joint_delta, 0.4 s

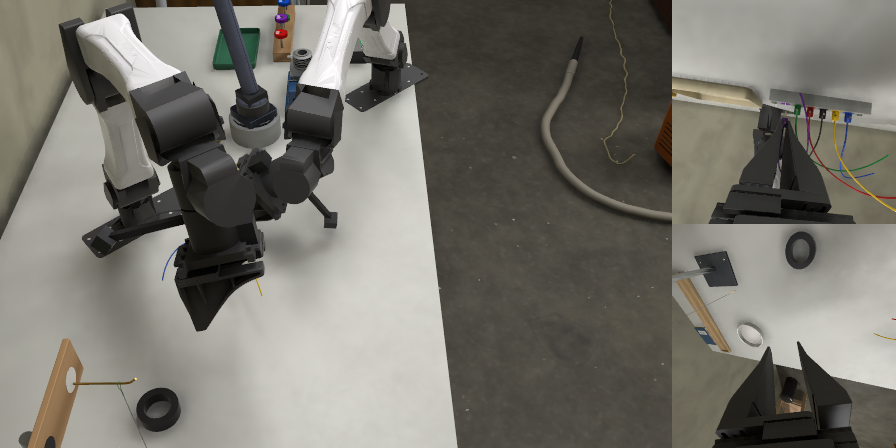R joints -7 15 72 71 93 -63, 455 -396 1000, 37 -9 -93, -76 55 -36, 34. L joints 58 43 73 47 35 -71, 221 -181 845, -60 -57 -55, 68 -74 3, 6. Camera 974 -610 1701, -54 45 -72, 66 76 -2

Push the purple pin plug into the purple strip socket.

L500500504502509502494
